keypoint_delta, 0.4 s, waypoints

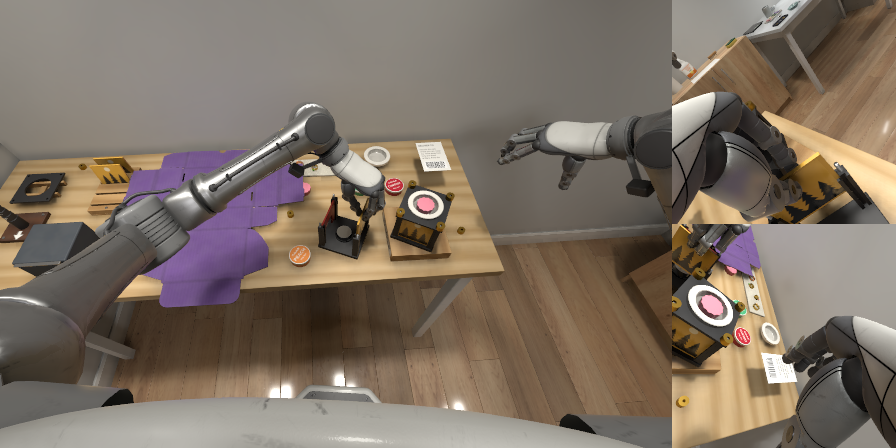R 399 466 439, 8 97 24, -79 -9 60, 104, tips 9 -10 133, 25 112 135, 7 113 135, -11 113 131. L 62 577 418, 10 99 -7, -91 12 39, 0, tips 17 -42 134, 26 -57 136, 6 -57 135, -11 -47 60. Base. Head 3 56. Camera 1511, 0 83 56, 100 0 0

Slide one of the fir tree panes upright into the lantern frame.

R500500500500500500500500500i500500500r500500500 L500542499500501502500501502t494485494i499506498m500506497r500501500 E500499
